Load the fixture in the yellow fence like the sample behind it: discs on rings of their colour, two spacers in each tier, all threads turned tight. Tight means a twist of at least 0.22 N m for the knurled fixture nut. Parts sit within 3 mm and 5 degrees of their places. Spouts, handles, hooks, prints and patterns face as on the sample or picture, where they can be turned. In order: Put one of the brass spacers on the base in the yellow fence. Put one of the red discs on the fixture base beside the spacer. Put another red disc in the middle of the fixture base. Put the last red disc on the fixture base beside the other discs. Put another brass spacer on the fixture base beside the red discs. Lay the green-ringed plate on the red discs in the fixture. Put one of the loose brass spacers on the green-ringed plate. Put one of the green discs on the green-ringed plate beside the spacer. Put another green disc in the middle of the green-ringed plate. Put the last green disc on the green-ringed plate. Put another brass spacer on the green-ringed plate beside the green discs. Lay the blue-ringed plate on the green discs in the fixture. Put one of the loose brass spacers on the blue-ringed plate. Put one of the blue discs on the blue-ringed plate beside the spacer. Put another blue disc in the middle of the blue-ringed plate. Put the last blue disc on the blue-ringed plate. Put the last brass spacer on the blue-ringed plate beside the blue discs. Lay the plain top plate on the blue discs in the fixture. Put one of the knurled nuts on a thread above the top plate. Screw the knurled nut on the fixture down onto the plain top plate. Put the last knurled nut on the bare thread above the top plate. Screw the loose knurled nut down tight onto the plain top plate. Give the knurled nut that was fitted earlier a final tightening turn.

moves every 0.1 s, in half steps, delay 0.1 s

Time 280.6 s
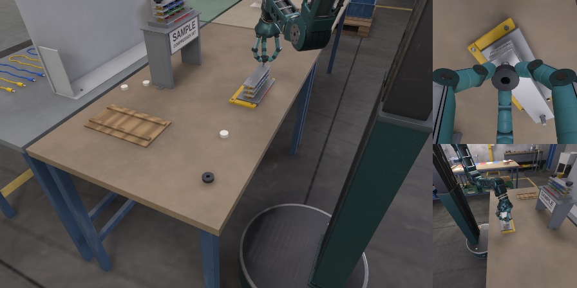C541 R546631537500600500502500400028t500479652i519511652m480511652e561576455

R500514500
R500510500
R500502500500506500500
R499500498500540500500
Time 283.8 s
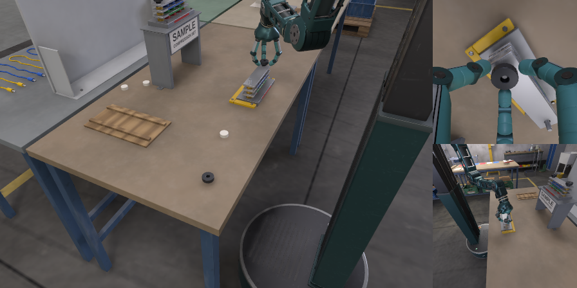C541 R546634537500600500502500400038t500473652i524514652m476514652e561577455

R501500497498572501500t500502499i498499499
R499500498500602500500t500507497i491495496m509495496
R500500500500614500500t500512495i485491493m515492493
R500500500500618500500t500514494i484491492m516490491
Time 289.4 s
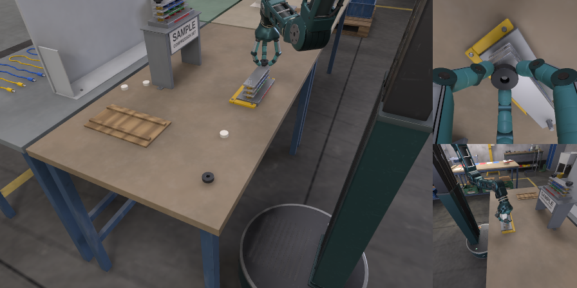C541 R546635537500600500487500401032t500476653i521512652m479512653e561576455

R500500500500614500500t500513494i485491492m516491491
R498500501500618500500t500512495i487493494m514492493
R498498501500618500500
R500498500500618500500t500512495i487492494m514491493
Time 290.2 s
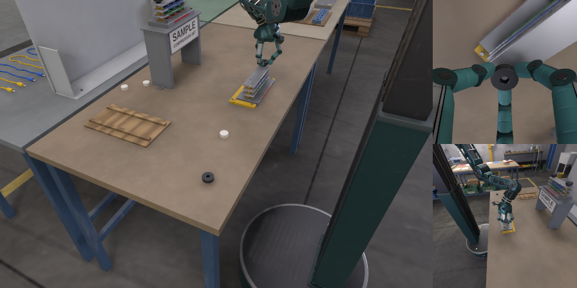C541 R546635537500600501402500519028t500478651i519511651m481511651e550564477

Rt500499500i501500500m499500500
R500500500501472502500t500499500
R500500500501420502500t500498500i501501500m498501500
R499500498500390500500t500498500i501501500m498501500
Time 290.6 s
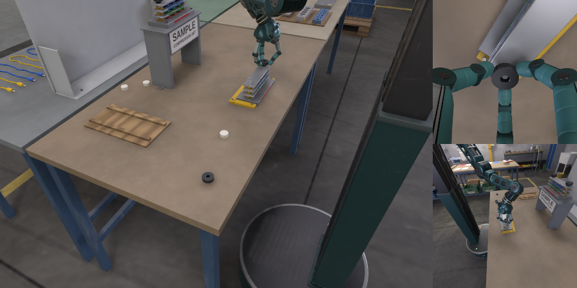C541 R546635537500600500404500529032t500476652i521512652m480512652e550560483

R499500498500384500500t500496500i503502500m496502500
R501502497500382500500t500495500i505503500m495503500
R502500499500382500500t500498500i502501500m498501500
R502500499502382499500t500499500i501501500m499501500
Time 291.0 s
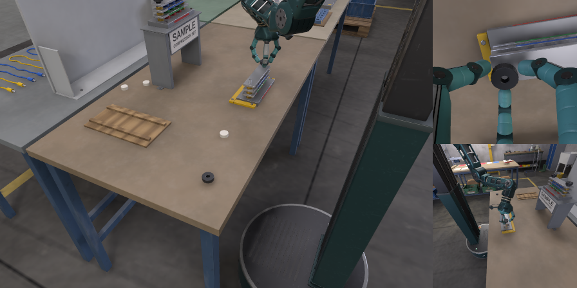C541 R546635537500600499414500449041t500471652i525514652m475514652e553570468

R502500499502384499500
R499500498500388500500m500500501
R500500500500392500500m499501501
R501500502503418501500t500504500i497498500m503498500
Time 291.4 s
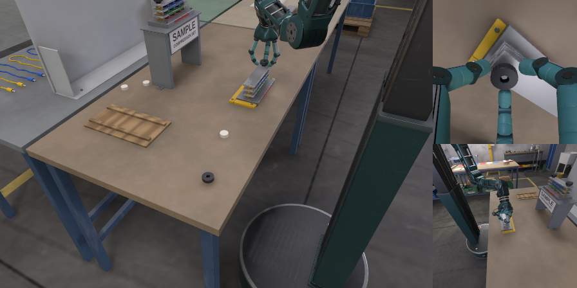C541 R546635537500600499478499402041t500471652i525514652m475515652e559576457

R503500501503458501500m504498500
Rm504497500
Rt500504500i497498500m504498500
Rt500503499i497498499m504498498
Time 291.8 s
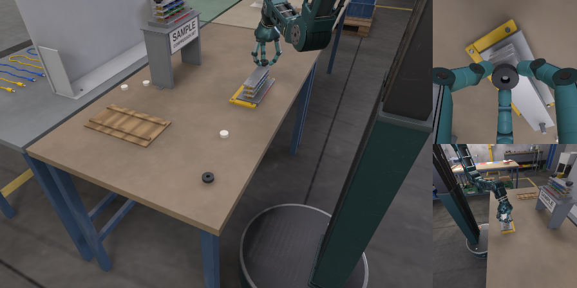C541 R546635537500600501506501400034t500475652i522513652m478513652e562577455

Rt500510496i488493495m512493494
Rt500511496i486492494m514492493
R500500500500526500500t500511495i486492493m514492493
R500500500498566501500i486492493m515491493
R499500498498598501500t500507497i490494495m511494495
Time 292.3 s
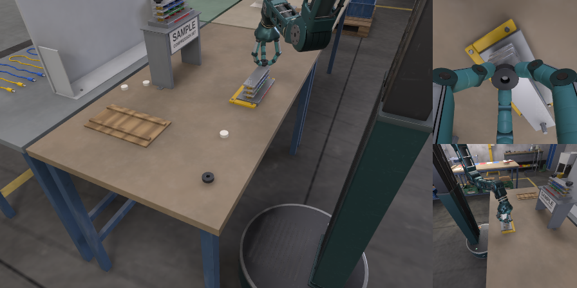C541 R546635537500600500500500400028t500478651i519511651m480511651e561577455

R499500498499612498500t500508497m511493495
R500500500499616498500t500510496i488493494m513492494
R500500500500618500500t500512495i485491493m516491492
R500500500500618500500i484491492
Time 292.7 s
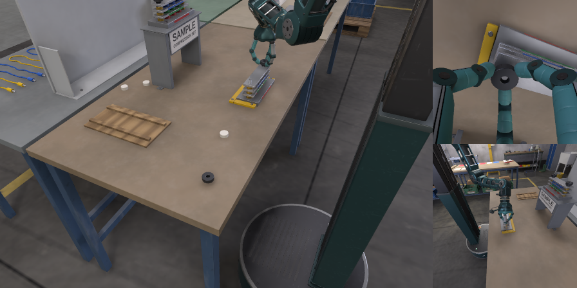C541 R546635537500600500432500426028t500478651i519511651m481511651e556574462

R500500500500618500500t500512495m516490492
R498500501500616500500i485491492
R498498501500616500500m515491492
R500498500500596500500t500506497i492495496m509495496
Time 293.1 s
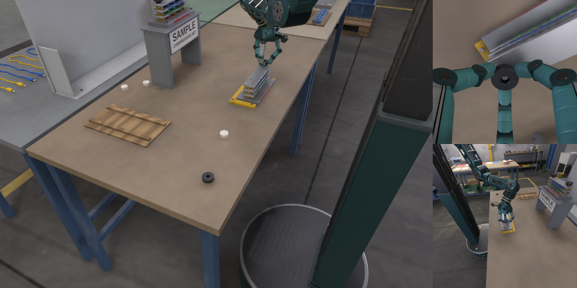C541 R546635537500600501400500501027t500478651i519511651m481511651e551565476

R500498500500556500500t500501500i499499500m501500500
R500500500498498501500t500499500i501500500m499500500
R500500500498438501500t500499500i501501500m499501500
R500500500500398500500t500498500i501501500m498501500
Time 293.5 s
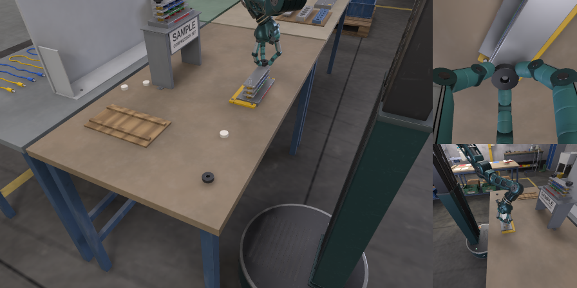C541 R546635537500600500408500540030t500477652i520512652m480512652e550560483

R500500500502384499500t500498500i502501500m498501500
R500500500502384499500t500494500i505503500m495503500
R502500499500382500500
R501500497500382500500t500498500i502501500m498501500
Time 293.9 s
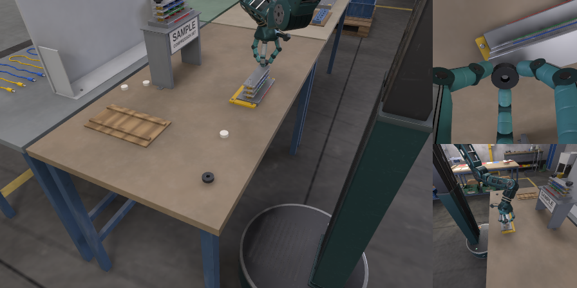C541 R546635537500600500406500466036t500473652i523513652m477513652e552569470

R501500497502384499500t500500501i500500501
R502500499502386499500
R500500500502388499500m500500501
R501500502502404499500t500503500i497498500m502499501
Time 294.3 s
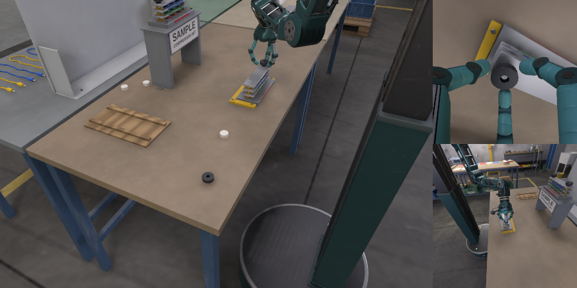C541 R546635537500600500461500408042t500471652i525515652m475514652e559575458

R503500501502442499500t500506500i495497500m503498501
R503500501500490500500m505497500
R499502498498546501500t500501499i498499499m502499499
R499502498498586501500t500507497i491495496m510494496
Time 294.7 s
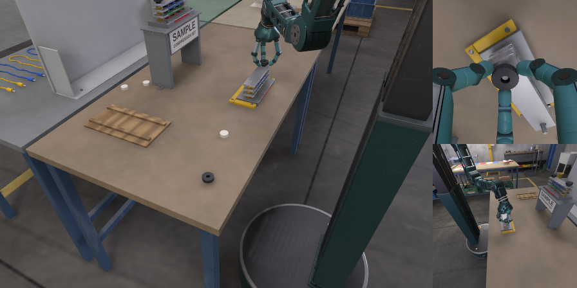C541 R546635537500600500503500400033t500476653i521512653m477513653e561577455

R498500501500608500500t500511496i487493494m513492494
R500498500502614499500t500514495i484491493m517490492
R498498501502618499500t500515494i483490492m518489491
R499498503500618500500t500514494i485491492m517490491
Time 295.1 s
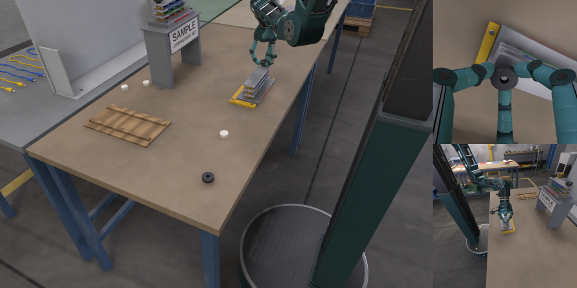C541 R546635537500600500439500421028t500477652i519511651m480511652e557574460

R501498502500618500500t500512495i486492493m515491492
R501498502500618500500t500511496i488493494m513492494
R501498502500618500500t500510496i489493495m512492494
R501498502498610501500t500507497i492495496m509494496
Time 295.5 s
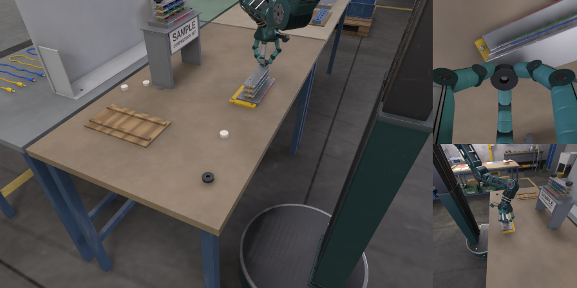C541 R546635537500600501400500492028t500477652i518511652m481511652e551567474

R501498502498572501500t500503499i497498499m503498499
R503498501498524501500t500499500i500500499m499500500
R500500500501462502500t500499500i501500500
R500500500501412502500t500498500i501500500m498501500
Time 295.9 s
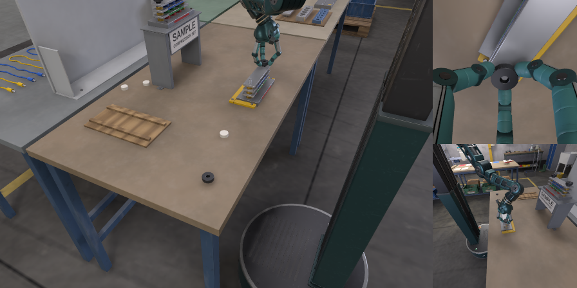C541 R546635537501600500409501542030t500477652i520512652m480512652e549559484

R499500498500386500500t500498500i501500500m498501500
R499500498500382500500t500495500i504503500m495503500
R499502498500384500500t500495500i505503500m495503500
R502502499500384500500t500498500i502501500m498501500
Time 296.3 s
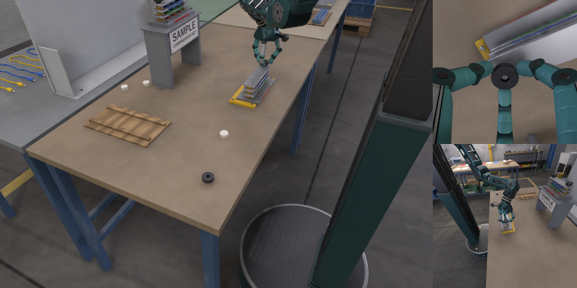C541 R546635537500600500403500474036t500473652i522513652m478513652e552568471

R502500499500382500500i501501500m499500500
R502500499500384500500
R499500498502388499500
R502500499503394501500t500501500i499499500m501500500
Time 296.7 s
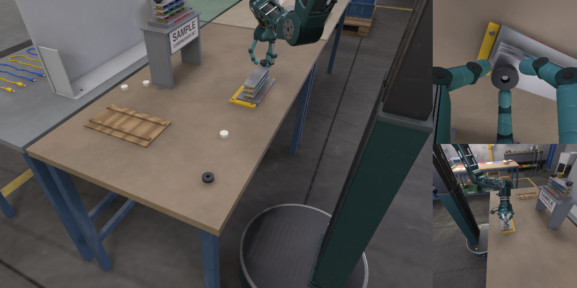C541 R546635537500600499454499411041t500471652i525514652m475515652e558575459

R503500501503426501500t500505500i496498500m504498500
R503500501500466500500
Rt500505500i496498500m504498500
Rt500501500i499499500m501500500
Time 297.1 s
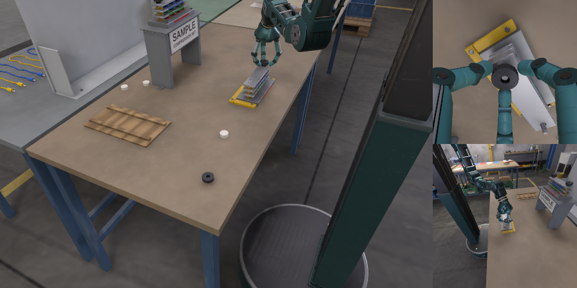C541 R546635537500600500505500400035t500475652i523513652m477513652e562577455

Rt500506498i492496497m507496497
R500500500t500510496i488493494m512493494
R500500500500502500500t500508497i490494496m510494496
R500500500500534500500t500508497i491495496
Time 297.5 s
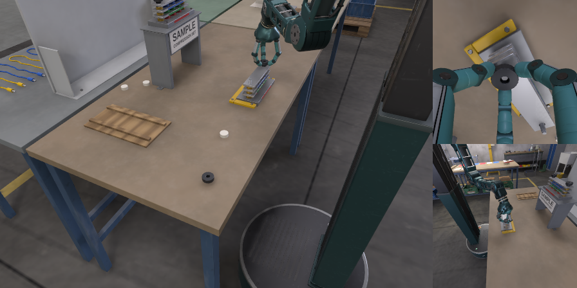C541 R546635537500600500505500400028t500478652i519511651m480511651e562577455

R499500498500574500500
R499500498500602500500
R500500500500612500500m509494496
R500500500500618500500t500509496i490494495m510494495
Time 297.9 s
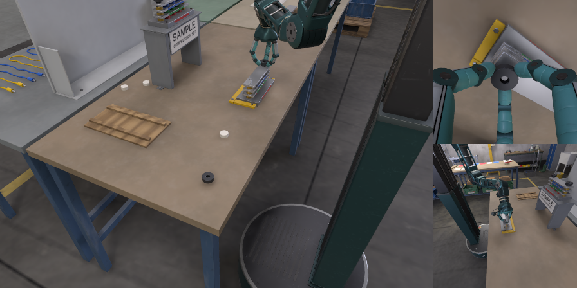C541 R546635537500600500454500411028t500478652i519511651m480511652e559576457

R498500501500618500500t500510496m511493495
R498498501499618498500t500509496
R498498501500618500500
R498498501500616500500
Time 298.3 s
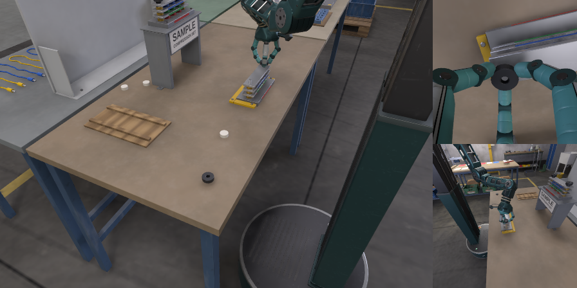C541 R546635537500600500403500474028t500478652i519511651m480511651e553570469

R501498502500616500500m510494495
R501498502498590501500t500504498i495497498m505497498
R500498500498546501500t500499500i499500500m500500501
R500500500500484500500t500499500i501500500m499501500
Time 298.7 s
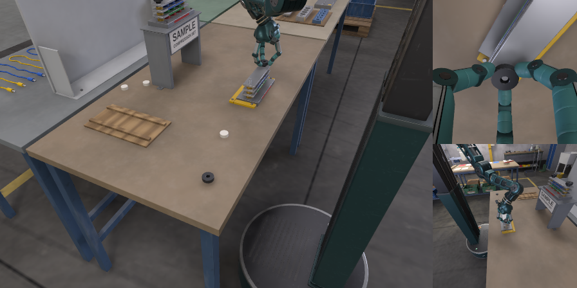C541 R546635537500600500409500542029t500477652i520511651m480511652e550560483

R500500500500428500500t500499500i501501500m499501500
R500500500500394500500t500498500i501501500m498501500
R500500500500384500500t500497500i502501500m497502500
R499500498500382500500t500494500i505503500m495503500
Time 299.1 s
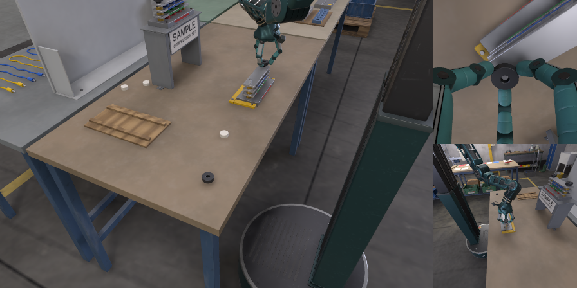C541 R546635537500600500400500493034t500475652i522512652m478513652e550565477

R501500497500382500500t500498500i502501500m499501500
R502500499500382500500t500498500i502501500m499501500
R502500499502384499500
R502500499502386499500
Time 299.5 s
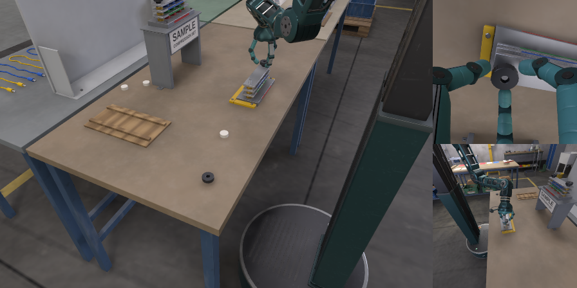C541 R546635537500600499439500421040t500471652i525514652m476514652e556573463

R501500497500390500500
R501500502501412502500t500504500i497498500m503498500
R501500502503450501500
R501500502502502499500t500504500
